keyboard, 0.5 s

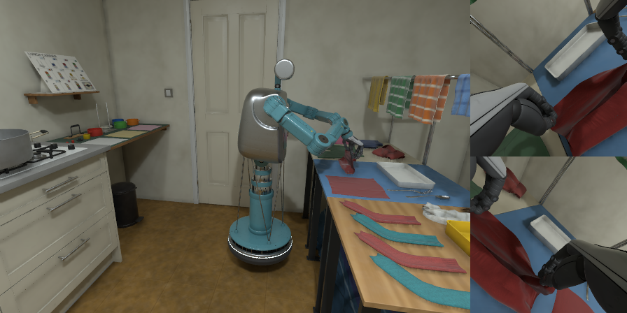R 714 446 1468, 0 100 0, 98 1 -18, 0, tips 13 41 125, 23 46 124, 5 50 126. L 754 447 1656, -1 100 0, -98 -1 18, 0, tips 15 -46 122, 22 -52 124, 5 -53 124. Base. Camera 1322, 0 29 96, 100 0 0

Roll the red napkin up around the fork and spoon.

R> a24 f6 w5 L> a23 f7 w4
